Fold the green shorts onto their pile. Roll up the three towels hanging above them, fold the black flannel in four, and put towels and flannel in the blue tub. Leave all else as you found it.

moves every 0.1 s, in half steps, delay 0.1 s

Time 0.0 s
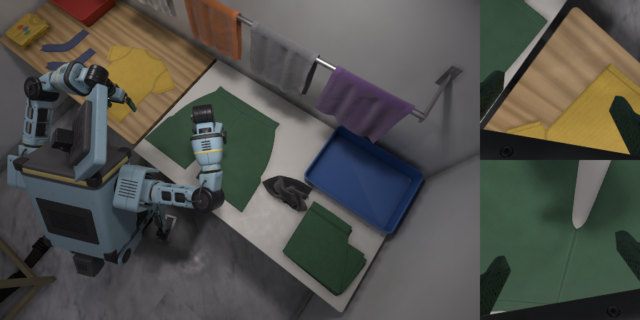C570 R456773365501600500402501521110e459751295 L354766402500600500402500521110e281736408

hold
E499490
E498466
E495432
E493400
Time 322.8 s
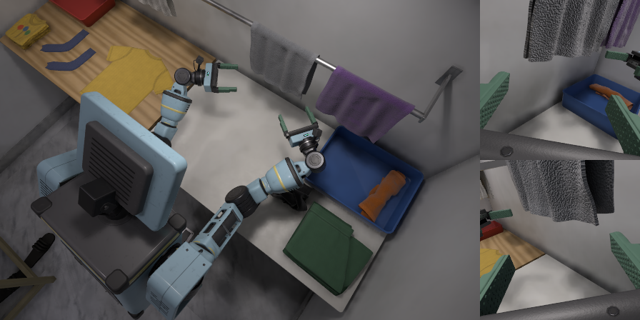C570 R540735379469500595595500531100e490754294 L489734417600500496496500400101e399764357

R497490522 L537490502
hold
hold
hold
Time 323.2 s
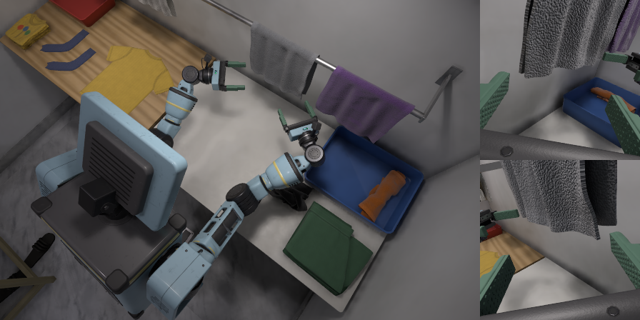C570 R540733382469500595595500531100e490752295 L494732417600500496496500400101e402760357

R499498506500498500500 L504500499
R498496514 L512500499
R499494516 L516500498
R498496514 L514500499
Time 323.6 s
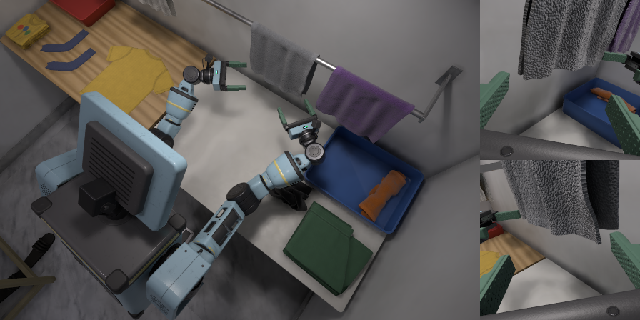C570 R540733384469500595595500531100e491750295 L496732417600500496496500400101e402759357

R498496514 L514500499
R498496514 L513500498
R496498511 L514500495
R493498508 L512500493
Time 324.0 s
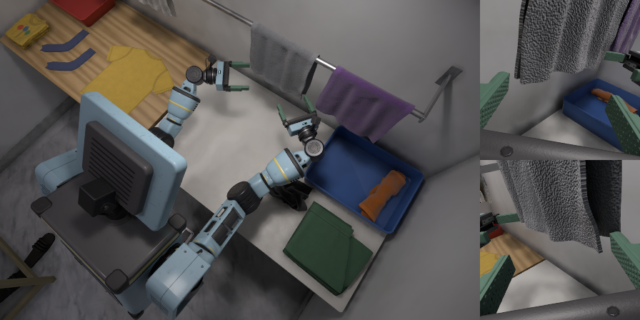C570 R539732387469500595595500531100e491749295 L498732416600500497497500400101e404758357

R490500507 L510498493
R489500508 L510498493
R488500507 L510500493
R489498506 L508500494
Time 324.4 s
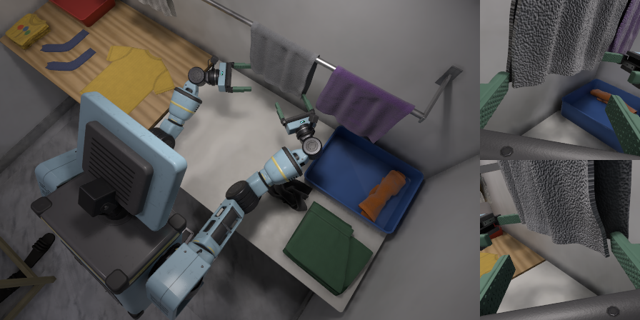C570 R537732389469500595595500531100e490749296 L500732415600500496496500400101e404757356

L505500496
R498500501
hold
hold
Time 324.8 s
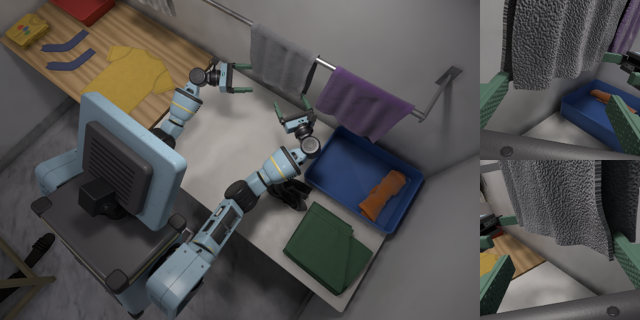C570 R536732389469500595595500531100e489749297 L501732414600500497497500400101e405757356

R498500501 L505498496
R497500502 L508498494
R495498504 L510496493
R494498502 L508496494
R494498502500494500500 L508496494500506500500
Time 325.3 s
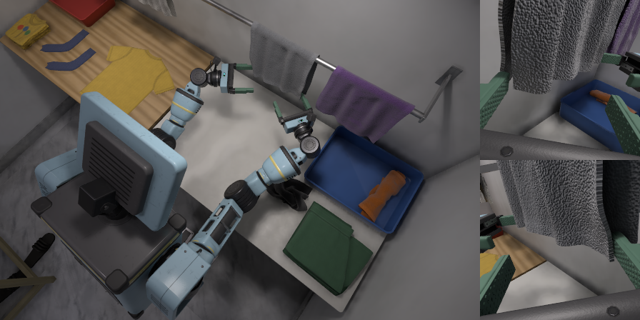C570 R535731390469500595595500531100e489749297 L503731413600500497497500400101e406757355

R494500499500486500500 L504496495500514500500
R496498498500484500500 L503494498500516500500
R493498498500484500500 L502494496500516500500
R489498496500486500500 L500496490500514500500
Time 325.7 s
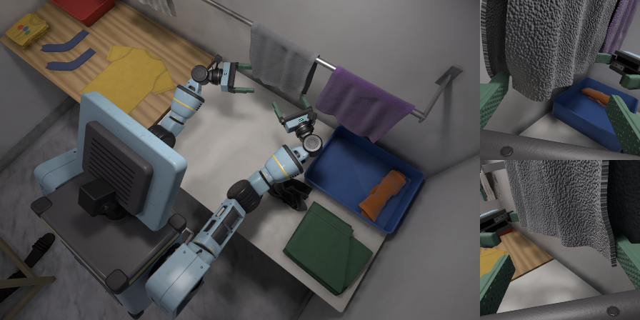C570 R534731390460500592592500540100e494744296 L504730412599500487487500401101e406751359

R485498494500490500500 L496496485500510500500
R482498493500490500500 L498500481500508500500
R482498493500490500500 L498498481500510500500
R484498492500492500500 L498498481500510500500
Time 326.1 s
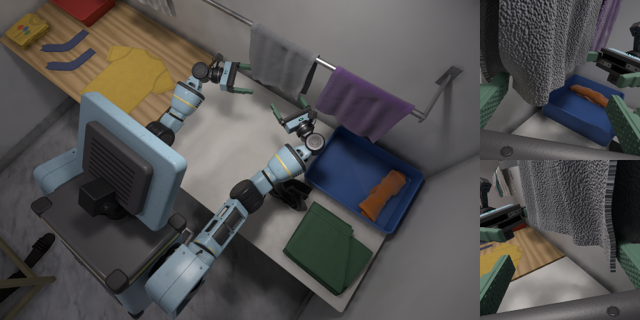C570 R531731388452500588588500548100e495743295 L504730409598500480480500402101e406750360

R485500494500492500500 L498498484500508500500
R489500496 L499500488500506500500
hold
hold
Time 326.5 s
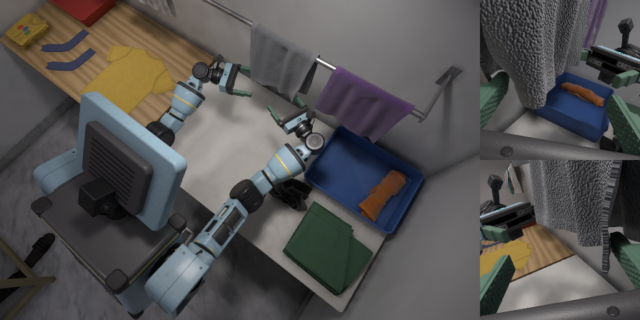C570 R529731387449500586586500551100e494744296 L503730406597500474474500403101e406750360

L501500502
hold
hold
hold
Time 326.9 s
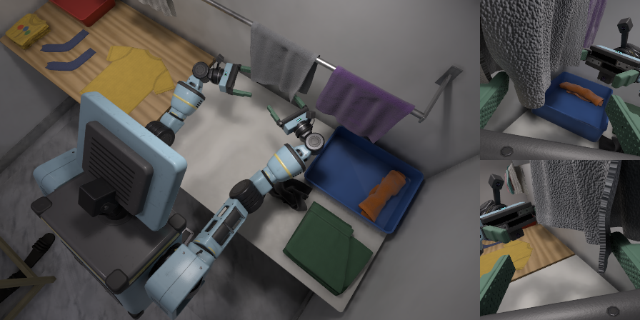C570 R528731387449500586586500551100e494744296 L503730406597500474474500403101e406749360

hold
hold
hold
hold
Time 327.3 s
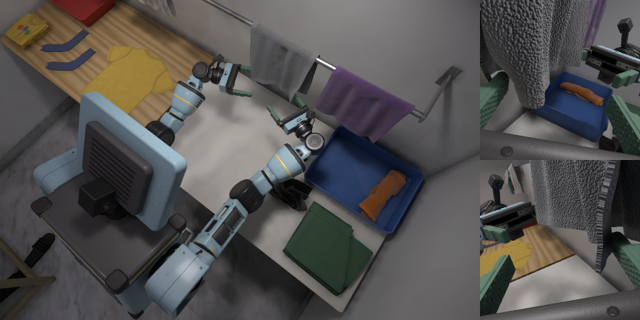C570 R528731387449500586586500551100e494744296 L503730406597500474474500403101e406749360

hold
hold
hold
hold
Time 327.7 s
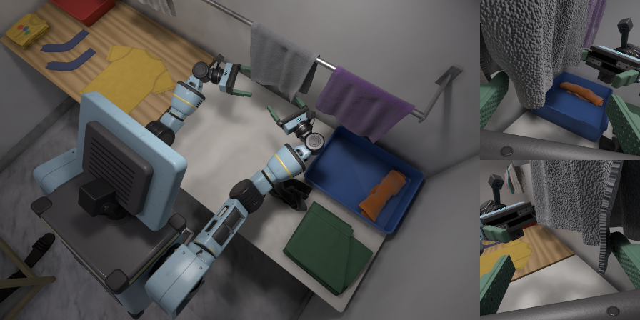C570 R528731387449500586586500551100e494744296 L503730406597500474474500403101e406749360

hold
Le507500492
Le515496486
Le518492484
Le518488484
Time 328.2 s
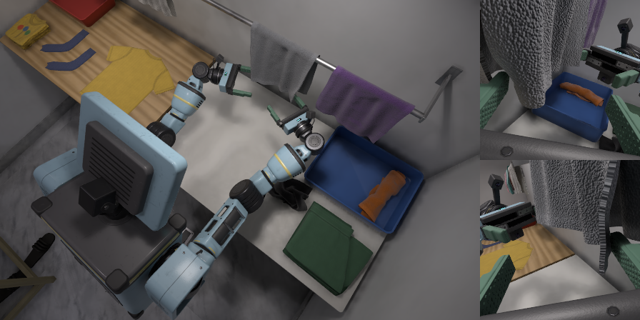C570 R528731387449500586586500551100e494744296 L503730406597500474474500403101e408749359

Le518488484
Le516488485
Le515488486
L504500505
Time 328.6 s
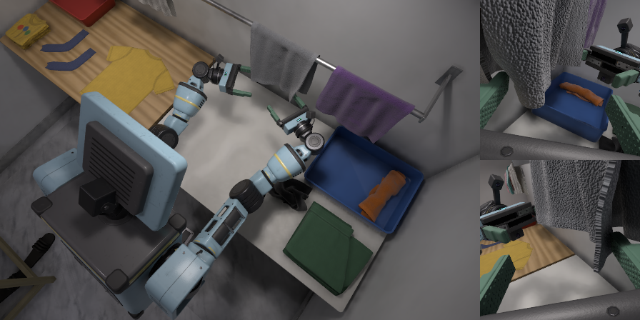C570 R528731387449500586586500551100e494744296 L503730406597500474474500403101e412746355

L507502512
L507500520
L508498521
L507500522
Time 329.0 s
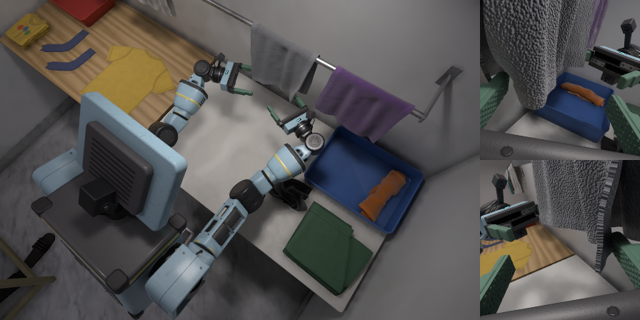C570 R528731387449500586586500551100e494744296 L505730408597500474474500403101e411742358

L507502520
L507502520
L508498517e466428545
L503498510e471438534
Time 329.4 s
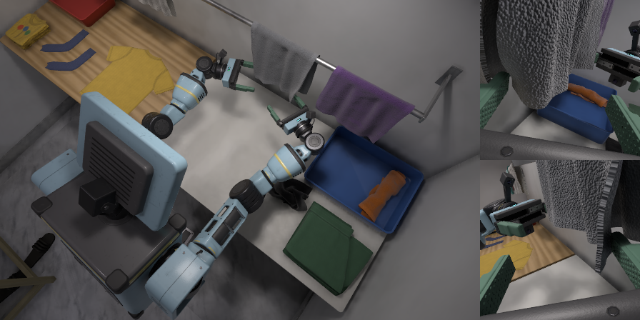C570 R528731387449500586586500551100e494744296 L506730413597500474474500403101e408734365

hold
R500502500
hold
hold
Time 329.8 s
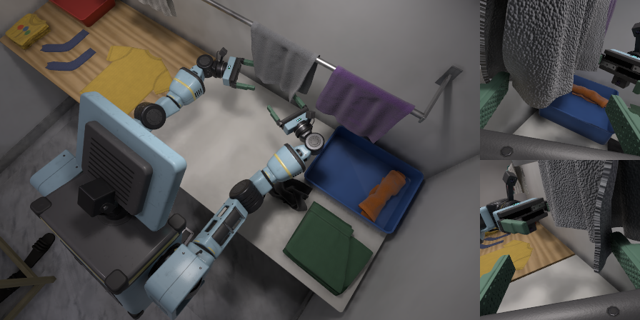C570 R528731387449500586586500551100e494743295 L507730414597500474474500403101e404726369

hold
hold
hold
hold
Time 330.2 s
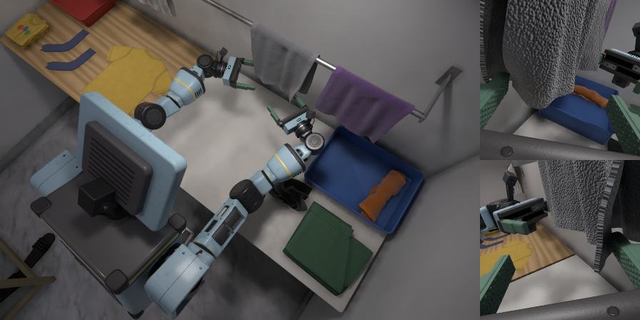C570 R528731387449500586586500551100e494743296 L507730414597500475475500403101e404726369

hold
hold
hold
hold
hold
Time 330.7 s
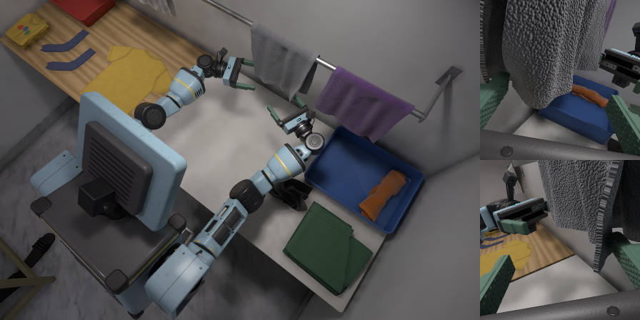C570 R528731387449500586586500551100e494743296 L507730414597500474474500403101e404726369

hold
hold
L496502511500494500500e516538485
L489504518500488500500e528568464
L486504515500486500500e527568460
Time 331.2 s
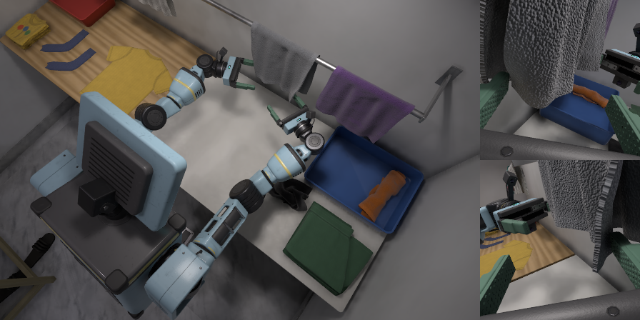C570 R528731387449500586586500551100e494743296 L506730416597500477477500403101e407733365

L485500514500486500500e519550468
L490502507e508530484
L495500504e502510496
hold
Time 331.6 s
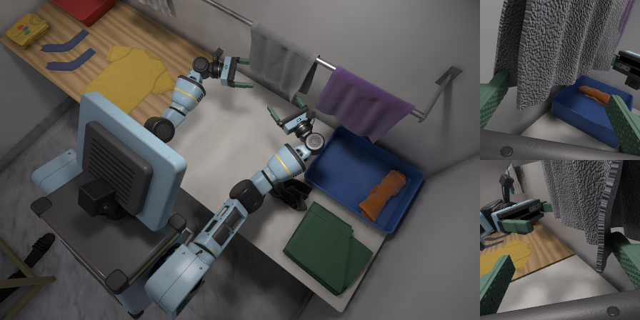C570 R528731387449500586586500551100e494744296 L504731418599500484484500401101e409740361

hold
hold
hold
hold
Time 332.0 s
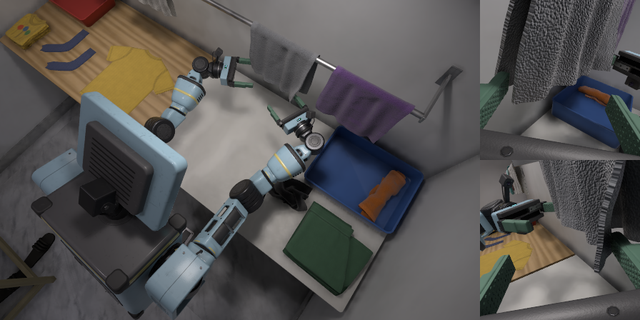C570 R528730387449500586586500551100e494744296 L503730418599500484484500401101e409740361

hold
hold
hold
hold
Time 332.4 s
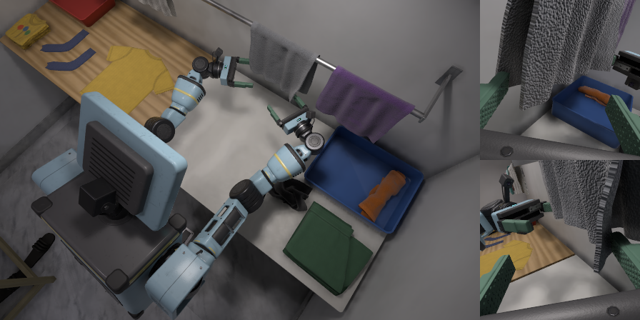C570 R528731387449500586586500551100e494744296 L503730418599500484484500401101e409740361

hold
hold
hold
hold
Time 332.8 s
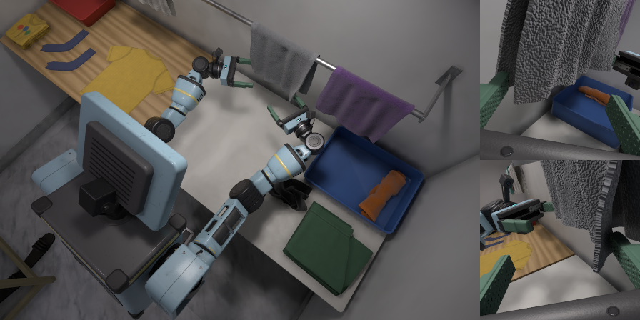C570 R528731387449500586586500551100e494744296 L503730418599500484484500401101e409740361

hold
hold
hold
L505500494
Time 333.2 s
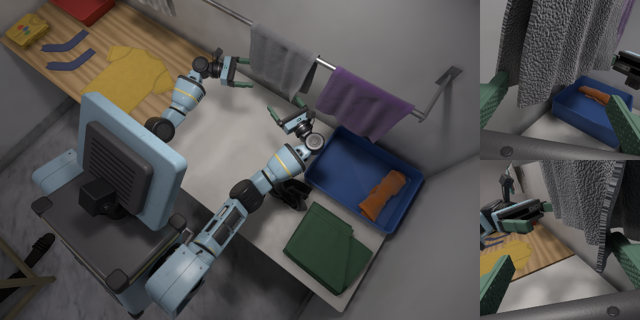C570 R528731387449500586586500551100e494744296 L503730418599500484484500401101e409740361

L512500489500502500500
L516500485500504500500
L515500486
L512502486500502500500
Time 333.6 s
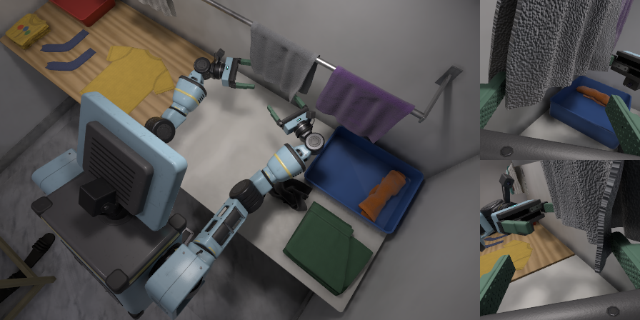C570 R528731387449500586586500551100e494744296 L505730416599500483483500401101e410739361

R500500500500500500495 L510500487500504500494
R501500502 L500498487500506500500
R501500502500500500495 L489498486500506500495
R501500502 L484500482500506500500
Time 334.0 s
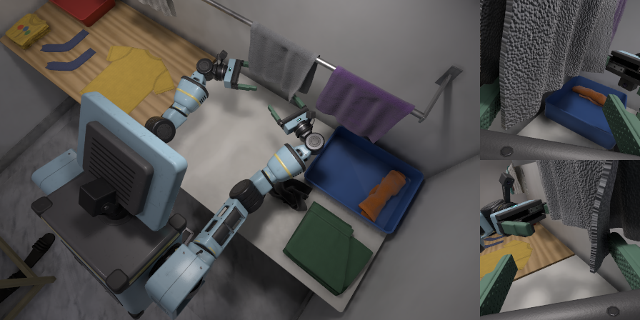C570 R529731387449500586586500551095e494744296 L507730413598500480480500402095e410739360

R501498502500500500495 L481496482500506500495
R501498502 L481496482500506500500
R503500500500500500487 L482498483500506500487
R502498496 L486496488
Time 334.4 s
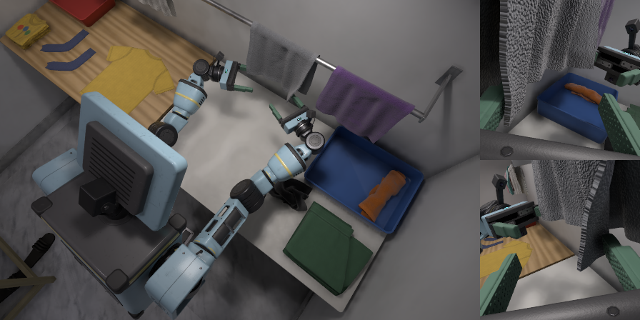C570 R529730388449500586586500551085e495743296 L503730409597500476476500403085e412744357

R501494492500498500486 L490494493499502498486
R500494490 L492494496
R500494490500498500485 L490494497500502500486
R497496490 L490494497
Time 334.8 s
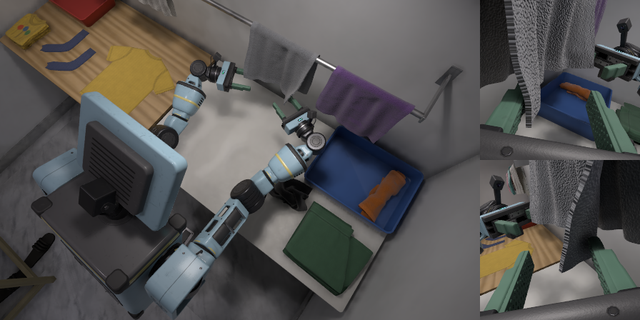C570 R529729386448500585585500552051e495743295 L500728407597500474474500403051e412746355

R499494488500500500486 L490494497500502500486
R500494490 L492494496e492508503
R500494490500498500486 L492492496500500500485e490512503
R500494490 L490496497e493512500
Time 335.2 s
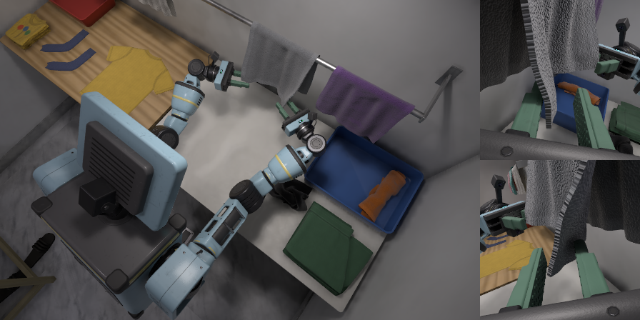C570 R529728384448500585585500552030e494744296 L499727407596500473473500404030e411747355

R500496490 L490496497e496510501
R500498493 Le497506502
R499498498
L500500500
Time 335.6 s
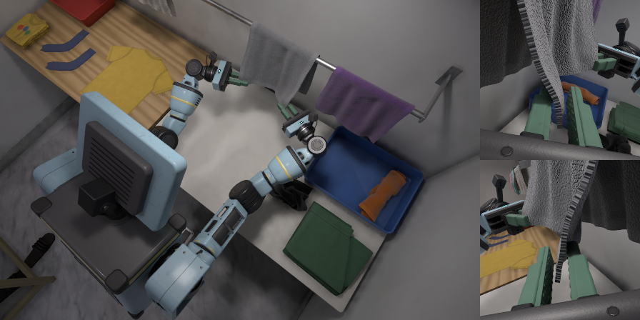C570 R529727382447500585585500553016e494745295 L497726406596500473473500404016e410749355

R500500500500500500492 L500500500500502500492
R500500500500500500492 L499500498500502500492
R500500500500500500495 L500500500500500500494
hold
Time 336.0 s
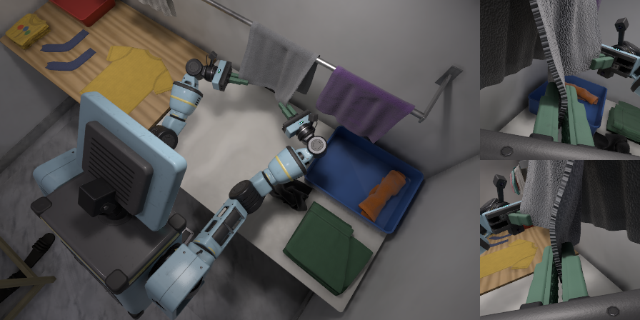C570 R529727382447500585585500553006e494745295 L497726406596500472472500404005e410749356

hold
hold
hold
R500500500500500500490
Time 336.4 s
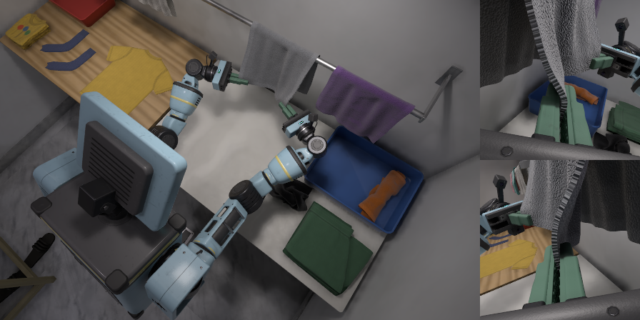C570 R529727382447500585585500553003e494745295 L497726406596500473473500404004e410749356

hold
hold
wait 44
R491492484500492500500 L488494487500506500500
R483484470500486500500 L475486474500514500500
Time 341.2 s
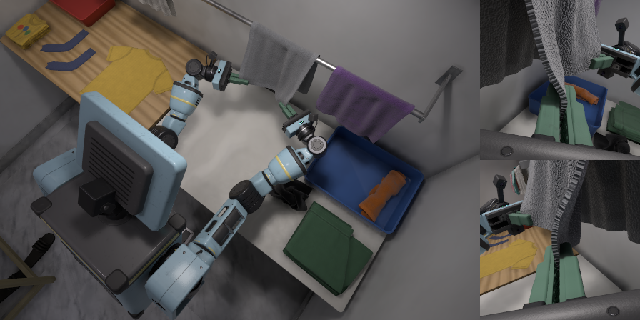C570 R528727382446500584584500554003e494745295 L497726406596500472472500404004e410749356

R480482463500484500500 L472484469500518500500e492508506
R478484461500482500500 L472486469500518500500e487512510
R480482463500482500500 L470488470500518500500e488510507
R481480464502482499500 L470484470503518498500e487506510
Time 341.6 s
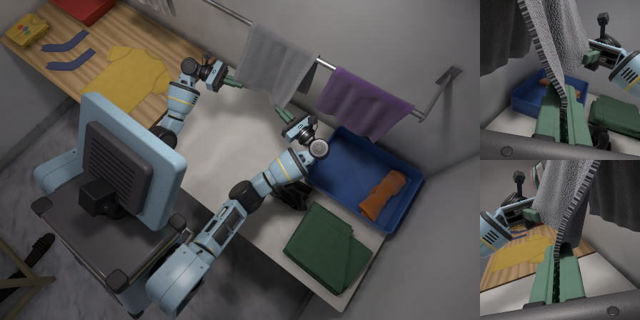C570 R524723374437500577577500563003e494746295 L491723399592500460460500408004e409751356

R480480467515482486500e514504489 L474482472517516490500e484506512
R482482469529482476500e521512482 L477482472531516482500
R483480468534484472500e524512479 L478480474538516477500
R483480468536484471500e523508478 L478480474539516476500e484500515
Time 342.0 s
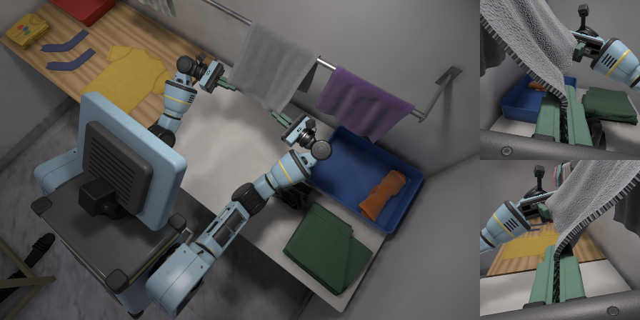C570 R519719366427499568566478571003e497747292 L484719393586499449450522416004e406753358

R482480469537484470500e524504479 L476480475539516476500e482498519
R484484472537484470500e526504478 L475484476541516474500
R488490481544490465500e526506475 L484488482547510470500
R494496489553498460500e525512474 L493496490552504463500
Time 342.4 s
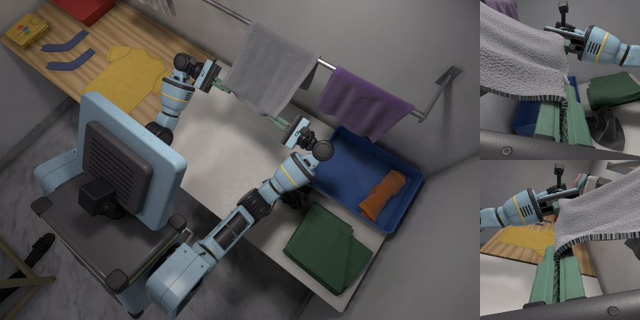C570 R516715361420500560549443566003e502749287 L480715388580500440451557434004e403753361

R498498494557500460500e514510482 L498500494557502460500
R496500495557500460500 L498502497556500458500
R495498496557500460500e509506486 L496498495556500458500
R495500496557500460500 L496500495557500460500
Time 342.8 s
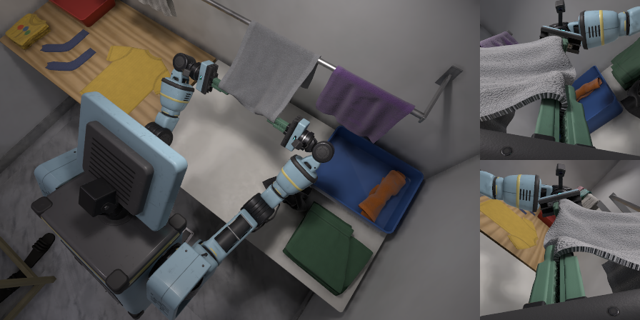C570 R515715360420500560530413539003e504750285 L479715387580500440471587461004e403754361

R498500494557500460500 L496500495557500460500
R498502494557500460500 L496502495556500458500
R496500495558500457500 L495500496556500458500
R496500495558500457500 L498500497557500460500
